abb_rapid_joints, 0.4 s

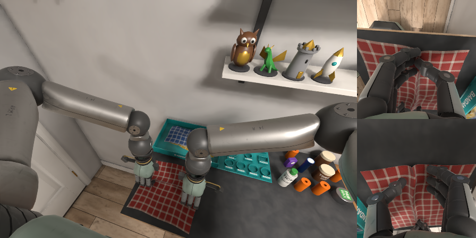R joints 92 1 -111 106 -69 -2 14, 370 46 21, -3 0 -100, -100 0 3, 39, tips 0 -29 145, 23 28 146, 0 28 147, -23 28 147. L joints 97 49 -122 127 -66 -10 -17, 376 238 17, -4 0 -100, 100 0 -4, 0, tips 0 5 142, 23 -2 143, 0 -11 146, -23 -3 144. Torso joints 789. Base. Camera 133 27 650, 69 22 -69, 31 -95 0
T_ROB_R: MoveAbsJ [91.8,1.3,-110.9,106.1,-69.0,-2.1,13.6], vmax, fine, tool0;
T_ROB_R: g_MoveTo 39.1;
T_ROB_R: Set_thumb [0.0,-29.3,144.7];
T_ROB_R: Set_index [23.0,27.5,146.5];
T_ROB_R: Set_middle [0.0,27.5,146.6];
T_ROB_R: Set_ring [-23.0,27.6,146.8];
T_ROB_L: MoveAbsJ [97.5,49.3,-122.5,126.5,-65.9,-9.8,-16.8], vmax, fine, tool0;
T_ROB_L: g_MoveTo 0.0;
T_ROB_L: Set_thumb [0.0,5.2,141.7];
T_ROB_L: Set_index [23.0,-1.7,143.4];
T_ROB_L: Set_middle [0.0,-11.2,146.0];
T_ROB_L: Set_ring [-23.0,-3.5,143.7];
Set_torso [788.7];
Set_base [0.0,0.0,0.0];

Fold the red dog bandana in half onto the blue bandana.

T_ROB_R: MoveAbsJ [91.6,1.3,-111.0,105.9,-68.9,-2.3,13.5], vmax, fine, tool0;
T_ROB_R: g_MoveTo 39.5;
T_ROB_R: Set_thumb [0.0,-29.5,144.6];
T_ROB_R: Set_index [23.0,28.1,146.7];
T_ROB_R: Set_middle [0.0,28.2,146.9];
T_ROB_R: Set_ring [-23.0,27.8,146.8];
T_ROB_L: MoveAbsJ [97.1,49.3,-122.7,126.3,-65.5,-10.3,-17.1], vmax, fine, tool0;
T_ROB_L: Set_thumb [0.0,-2.4,138.3];
T_ROB_L: Set_index [23.0,-1.2,143.2];
T_ROB_L: Set_middle [0.0,-1.1,142.9];
T_ROB_L: Set_ring [-23.0,-2.2,143.1];
Set_base [0.1,0.0,0.0];
